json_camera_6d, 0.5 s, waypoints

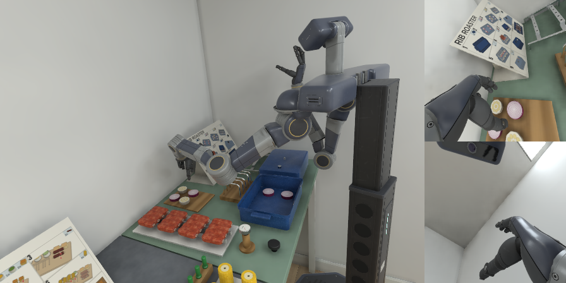R 363 -408 1222, -64 -75 16, 57 -60 -56, 96, tips 15 -12 123, 21 106 124, 4 106 125, -13 107 122, -28 104 102. L -118 166 1295, 13 94 32, 3 32 -95, 72, tips 15 -3 125, 24 -90 125, 6 -90 126, -10 -40 66, -22 -40 59. Base. Camera 694, -13 -94 -33
{"right": {"position": [0.363, -0.408, 1.222], "rotation": [-0.523, 0.267, -0.809, 0.568, -0.600, -0.564], "gripper": 0.096, "thumb": [0.015, -0.012, 0.123], "index": [0.021, 0.106, 0.124], "middle": [0.004, 0.106, 0.125], "ring": [-0.013, 0.107, 0.122], "little": [-0.028, 0.104, 0.102]}, "left": {"position": [-0.118, 0.166, 1.295], "rotation": [0.991, -0.137, -0.013, 0.032, 0.319, -0.947], "gripper": 0.072, "thumb": [0.015, -0.003, 0.125], "index": [0.024, -0.090, 0.125], "middle": [0.006, -0.090, 0.126], "ring": [-0.010, -0.040, 0.066], "little": [-0.022, -0.040, 0.059]}, "base": [0.000, 0.000, 0.000]}

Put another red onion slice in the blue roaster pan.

{"right": {"position": [0.363, -0.408, 1.217], "rotation": [-0.523, 0.269, -0.809, 0.568, -0.598, -0.566], "gripper": 0.096, "thumb": [0.015, -0.012, 0.123], "index": [0.021, 0.106, 0.124], "middle": [0.004, 0.106, 0.125], "ring": [-0.013, 0.107, 0.122], "little": [-0.028, 0.104, 0.102]}, "left": {"position": [-0.118, 0.167, 1.292], "rotation": [0.990, -0.137, -0.012, 0.034, 0.325, -0.945], "gripper": 0.072, "thumb": [0.015, -0.004, 0.125], "index": [0.024, -0.090, 0.125], "middle": [0.006, -0.090, 0.126], "ring": [-0.010, -0.040, 0.066], "little": [-0.021, -0.039, 0.059]}, "base": [-0.002, 0.000, 0.002]}
